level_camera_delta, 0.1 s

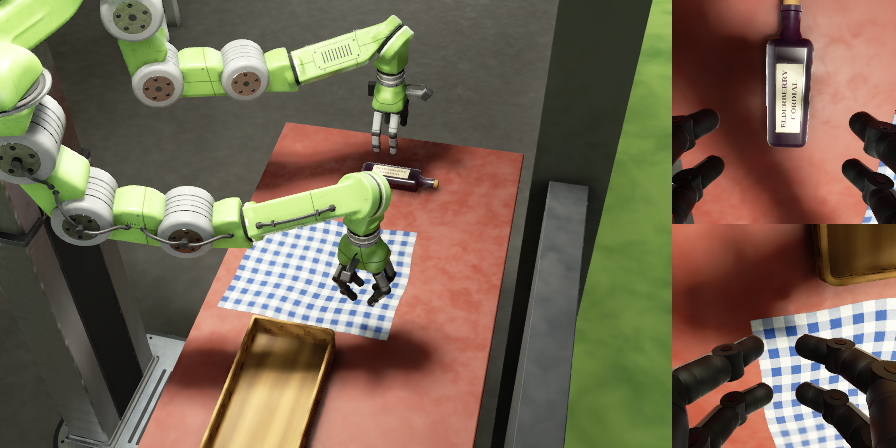R -3 1322 1107, -1 100 0, -93 -1 37, 20, tips 18 -20 146, 18 15 145, -18 15 145, -18 -16 145. L 65 1317 1556, 0 100 -1, -26 -1 -96, 86, tips 18 51 147, 18 -51 147, -18 -51 147, -18 51 147. Base. Camera 2241, -3 72 70, 100 4 0

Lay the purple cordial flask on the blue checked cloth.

R520501513500488499510t500497502i500508502m500508502r500493502 L499501499500500499501t500500500i500499500m500499500r500501500 B500500500
